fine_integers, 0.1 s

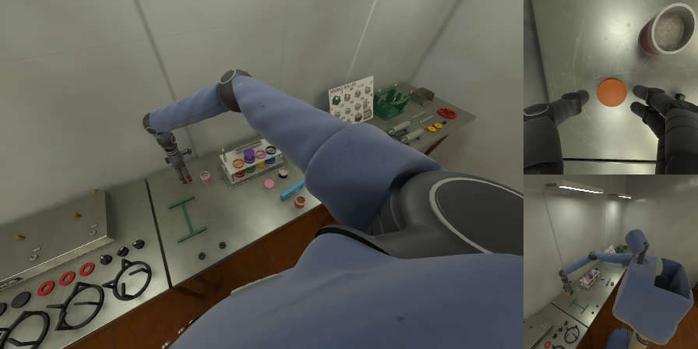R 909 8 49, -1 0 -100, -100 2 1, 69, tips 0 -47 176, 15 45 178, -15 45 178. Base. Head -30 52. Camera 126 -39 892, 53 -31 -79, -50 -86 0
90916,837,4869,21893,-22396,-79,6925,0,-4662,17642,1517,4516,17802,-1517,4511,17793,0,0,0,-5288,9079

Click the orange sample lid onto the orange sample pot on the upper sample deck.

90976,898,4498,21953,-22447,-15,6994,0,-4750,17644,1517,4617,17804,-1517,4538,17797,0,4,4,-5269,9070
